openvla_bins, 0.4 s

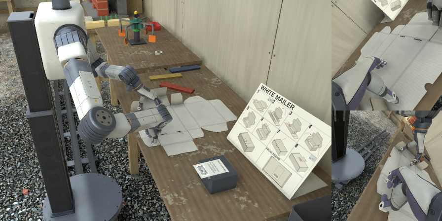R -65 139 1437, -1 85 52, -31 -50 81, 12, tips 16 17 107, 21 45 90, 6 43 74, -10 40 66, -21 39 60. L -84 0 1637, 0 85 52, -100 -2 3, 96, tips 15 12 123, 21 -106 124, 4 -106 125, -12 -107 122, -28 -104 102. Base. Camera 883, 1 -86 -52

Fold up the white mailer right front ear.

128 144 133 128 128 128 24 128 128 128 128 124 120 128 128 128 128 128 128 128 128 128 127 143 136 128 128 128 255 128 128 128 128 128 128 128 128 128 128 128 128 128 128 128 128 128 128
